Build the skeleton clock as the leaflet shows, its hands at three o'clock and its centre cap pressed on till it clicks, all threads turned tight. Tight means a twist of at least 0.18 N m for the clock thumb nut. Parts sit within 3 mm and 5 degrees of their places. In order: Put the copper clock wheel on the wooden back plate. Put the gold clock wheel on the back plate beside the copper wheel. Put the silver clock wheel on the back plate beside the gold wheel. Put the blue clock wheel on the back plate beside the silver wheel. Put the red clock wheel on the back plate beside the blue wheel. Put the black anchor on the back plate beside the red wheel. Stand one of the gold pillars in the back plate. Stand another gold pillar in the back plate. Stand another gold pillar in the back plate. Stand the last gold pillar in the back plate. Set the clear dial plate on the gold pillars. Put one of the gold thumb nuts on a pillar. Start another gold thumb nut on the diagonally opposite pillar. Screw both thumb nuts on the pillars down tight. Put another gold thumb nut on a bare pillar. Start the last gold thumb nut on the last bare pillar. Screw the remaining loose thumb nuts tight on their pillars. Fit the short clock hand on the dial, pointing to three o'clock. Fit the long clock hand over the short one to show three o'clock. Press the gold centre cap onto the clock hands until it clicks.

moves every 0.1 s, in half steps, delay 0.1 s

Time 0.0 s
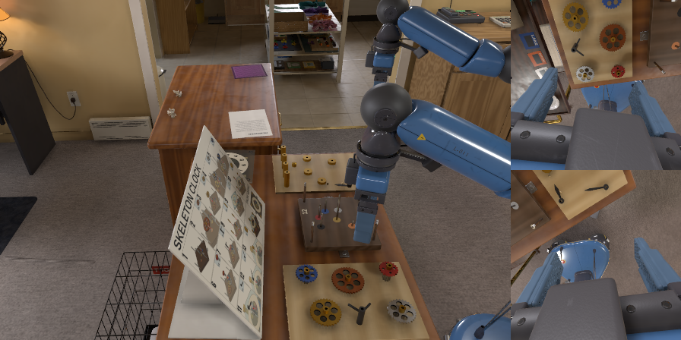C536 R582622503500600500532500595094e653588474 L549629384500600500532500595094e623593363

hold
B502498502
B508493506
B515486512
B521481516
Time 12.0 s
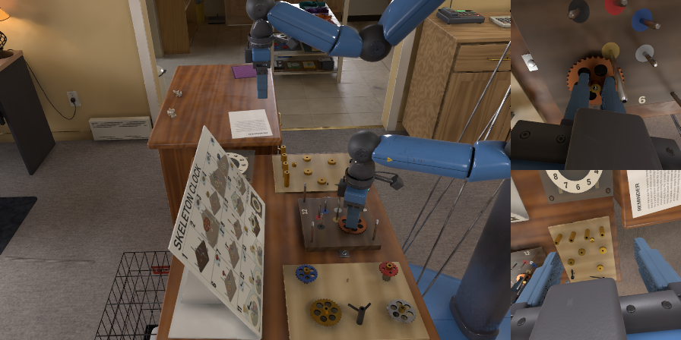C536 R501622518500600500497500600094e577588515 L559680438500600500535500594020e632608408

L487476465500494500500
L477486438500490500503
L465494413500486500500
L458498396498484500504
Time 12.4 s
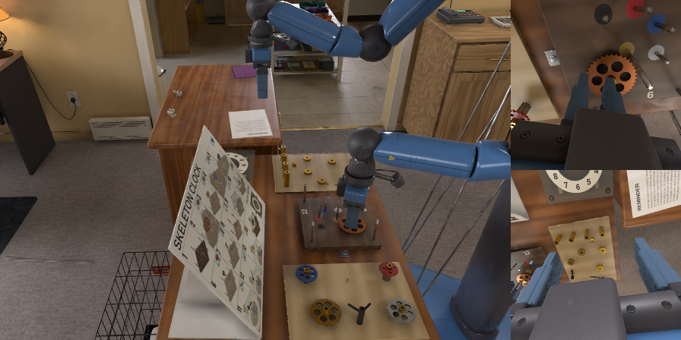C536 R501622519500600500497500600094e577588515 L556675430500600500531500595020e633608407

L456498392498482500500
L456498392498482500500
L456498392498482500500
L456498392500482502500
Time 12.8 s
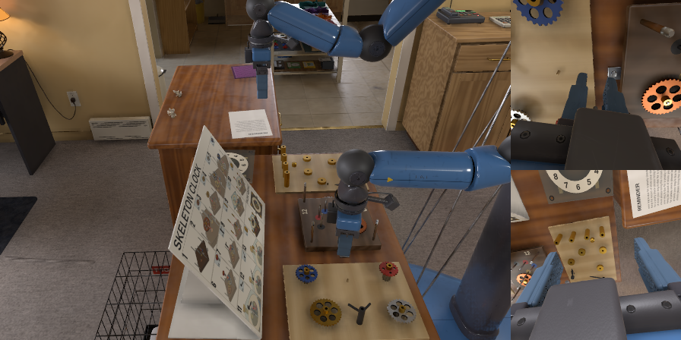C536 R501622518500600500497500600094e578588515 L547675407501600500518500598024e626608405

L457498390500482502500
L458498396498484500503
L463498409498486500500
L473506432498488500500
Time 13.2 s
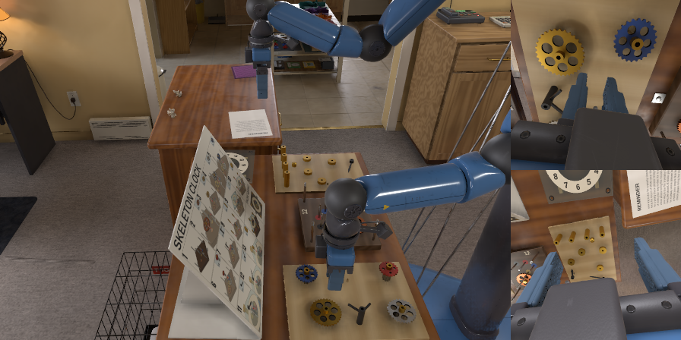C536 R501622519500600500497500600094e578588515 L538675383500600501505499600024e615605400

L485516463
L493514485498498502500
L498506496
hold
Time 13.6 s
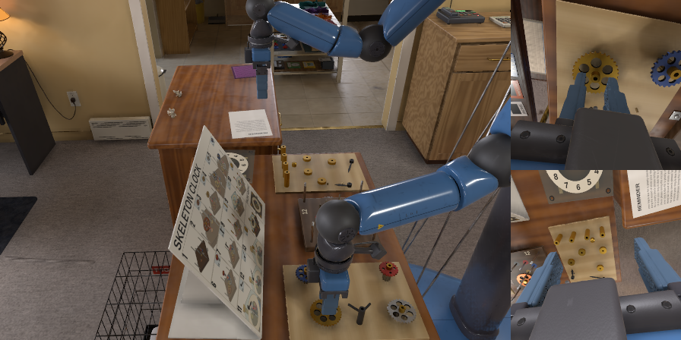C536 R501622518500600500497500600094e578588515 L534677373500600500499500600027e609603396

hold
hold
hold
L500508502
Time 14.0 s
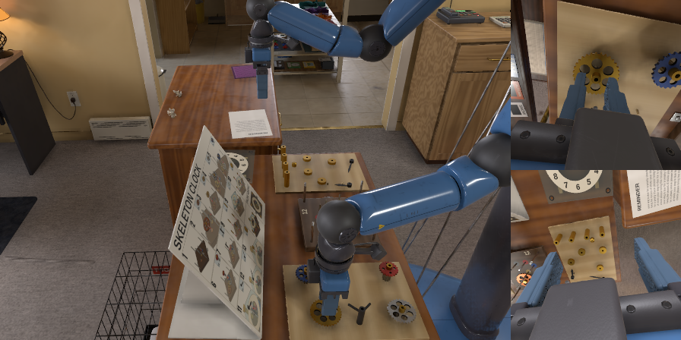C536 R501622518500600500497500600094e578588515 L534677373500600500499500600027e609603396

L500516502
L500518500
L500516500
L500510500
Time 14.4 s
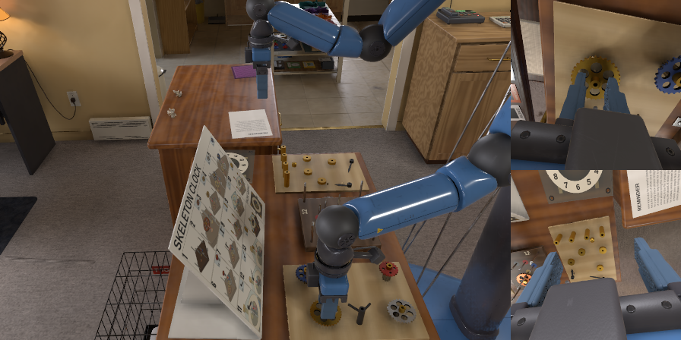C536 R501622519500600500497500600094e577588515 L534681373500600500499500600027e608603396

hold
hold
L500500500500500500474
hold
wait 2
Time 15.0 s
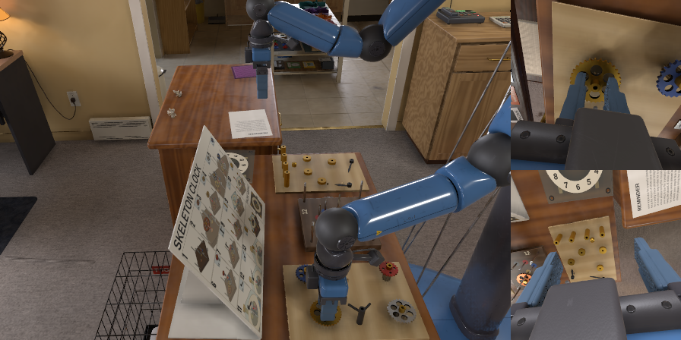C536 R501622518500600500497500600094e577588515 L533682373500600500499500600027e608603396

hold
hold
hold
hold
L500482502
